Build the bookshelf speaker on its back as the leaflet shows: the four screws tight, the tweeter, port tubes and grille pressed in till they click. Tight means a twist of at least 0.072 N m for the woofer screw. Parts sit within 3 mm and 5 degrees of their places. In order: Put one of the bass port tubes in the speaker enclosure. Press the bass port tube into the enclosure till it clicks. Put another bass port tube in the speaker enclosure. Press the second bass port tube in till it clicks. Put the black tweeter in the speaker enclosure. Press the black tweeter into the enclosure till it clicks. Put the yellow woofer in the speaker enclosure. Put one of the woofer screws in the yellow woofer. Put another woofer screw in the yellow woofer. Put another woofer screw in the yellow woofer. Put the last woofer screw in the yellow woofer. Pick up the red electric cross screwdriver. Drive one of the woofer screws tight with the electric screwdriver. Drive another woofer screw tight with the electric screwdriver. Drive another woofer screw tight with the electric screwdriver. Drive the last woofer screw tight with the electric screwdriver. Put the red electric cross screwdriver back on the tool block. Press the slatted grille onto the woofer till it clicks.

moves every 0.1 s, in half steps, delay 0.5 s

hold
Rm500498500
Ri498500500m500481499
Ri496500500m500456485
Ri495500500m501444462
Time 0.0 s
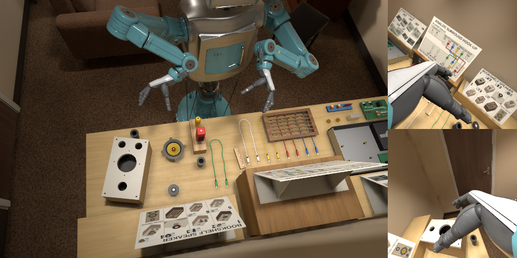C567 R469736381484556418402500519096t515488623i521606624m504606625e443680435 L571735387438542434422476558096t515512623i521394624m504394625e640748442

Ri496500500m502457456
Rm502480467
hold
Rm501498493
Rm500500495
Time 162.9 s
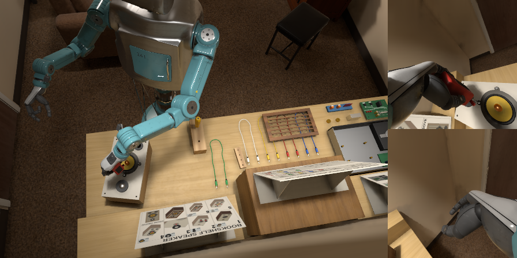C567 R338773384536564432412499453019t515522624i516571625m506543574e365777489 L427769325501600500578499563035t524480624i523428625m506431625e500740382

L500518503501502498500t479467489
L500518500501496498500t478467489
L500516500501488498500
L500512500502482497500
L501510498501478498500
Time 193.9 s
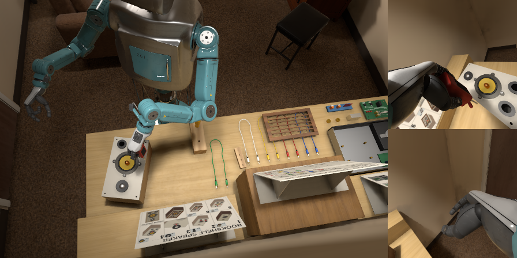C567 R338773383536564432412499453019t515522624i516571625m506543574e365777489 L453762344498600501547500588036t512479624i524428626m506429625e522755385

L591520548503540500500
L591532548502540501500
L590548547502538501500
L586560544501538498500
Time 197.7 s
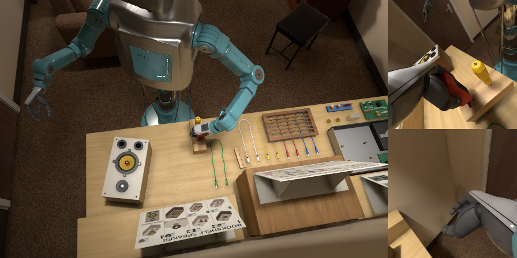C567 R338773383536564432412499453019t515522624i516571625m506543574e365777489 L520811379499600504600501507036t511479624i524428626m506429625e580763436

Lt500501500i500498500m500498500
Lt501505500i500495500m500494500
Lt502510500i500490500m500490500
Lt503510500i500490500m500490500
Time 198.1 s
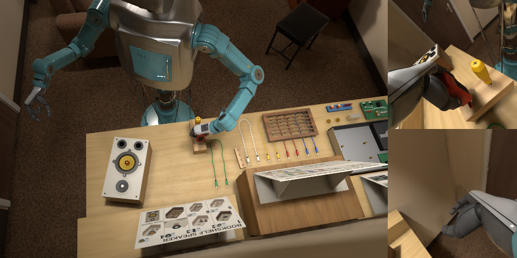C567 R338773384536564432412499453019t515522624i516571625m506543574e365777489 L519811379499600504600501507038t511481624i524427626m506428626e580763436

Lt503506500
hold
hold
hold
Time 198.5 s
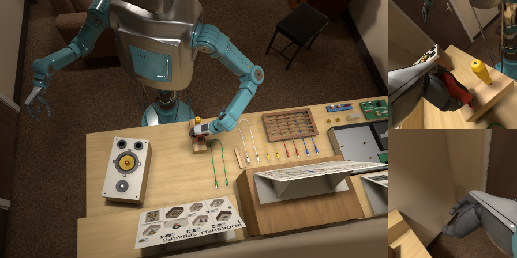C567 R338773384536564432412499453019t515522624i516571625m506543574e365777489 L519811379499600504600501507046t512484624i524423626m506423626e580763436

hold
L500480500
L500456500
L500432500
L503420500t500496501i500501500m500503500e515478486
L518422498501492498500t500494501i500504500m500505500
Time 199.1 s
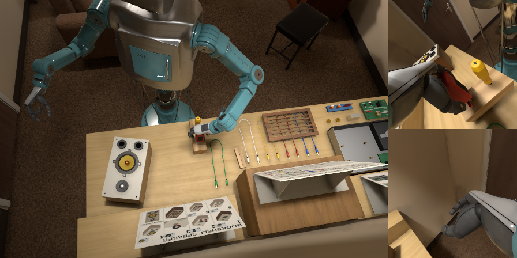C567 R338773384536564432412499453019t515522624i516571625m506543574e365777489 L519811379499600504600501507062t515492624i524415626m506415626e580763436

L537436497501480498500t500495500
L557458496500470500500i500504500
L568478494500464500500t500498499i500501499m500502499
L573486493500462500500t501490499i499505500m500506499
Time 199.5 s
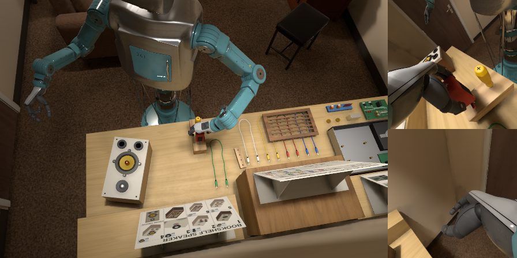C567 R338773384536564432412499453019t515522624i516571625m506543574e365777489 L519803379499600504600501507062t515492624i524415626m506415626e582760435

L575486492500462497500t500500501i500501500m500501500
L573486493500462497500t500502500m500499500
L573488493500462497500
L573490493498462499500
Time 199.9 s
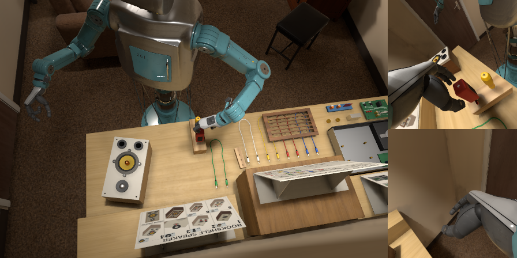C567 R338773383536564432412499453019t515522624i516571625m506543574e365777489 L526790378499600504598500519053t515487625i524418626m506419626e586755438

L575492492500462497500
L575498492500462497500
L573506493500462497500
L573526493498462499500
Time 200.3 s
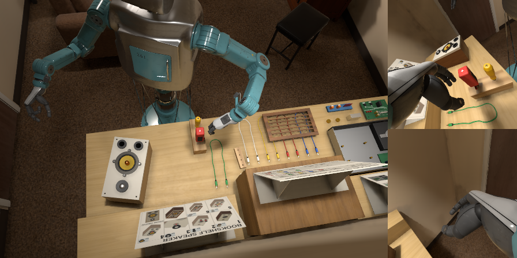C567 R338773384536564432412499453019t515522624i516571625m506543574e365777489 L544786377498600503588500548049t515485625i524420626m506421625e586757451

L572546492498462499500
L569570493501464498500
L566586493500466497500
L563594494500466497500
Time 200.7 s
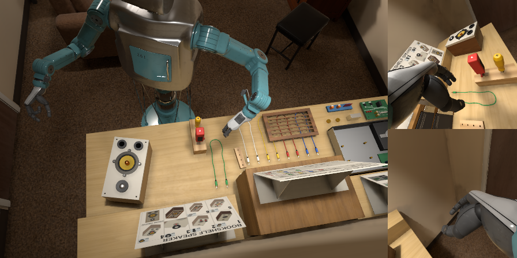C567 R338773384536564432412499453019t515522624i516571625m506543574e365777489 L557785376498600502574500568051t515486624i524420626m506420625e585758456

L561596494498468499500
L559596493498468499500
L559596493498468496500
L558592495498470496500
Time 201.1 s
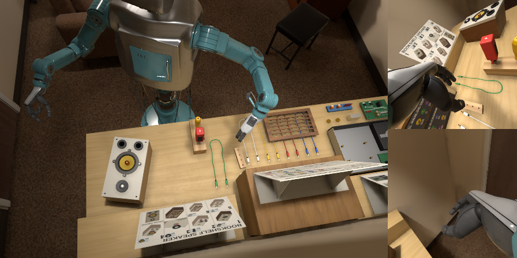C567 R338773384536564432412499453019t515522624i516571625m506543574e365777489 L574796374498600502550499587051t515486624i524420626m506420625e580763462

L553584494500472497500
L541566495500478497500
L528546495500486497500
L514522498498492499500
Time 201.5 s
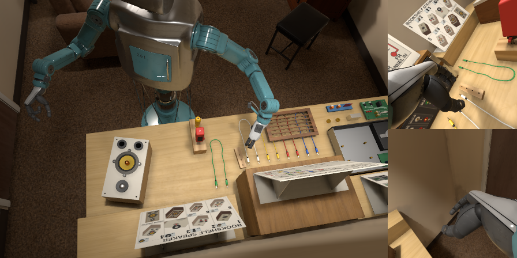C567 R338773384536564432412499453019t515522624i516571625m506543574e365777489 L585814373498600501531500595051t515486624i524420626m506420625e576768462

L504506498
hold
hold
hold
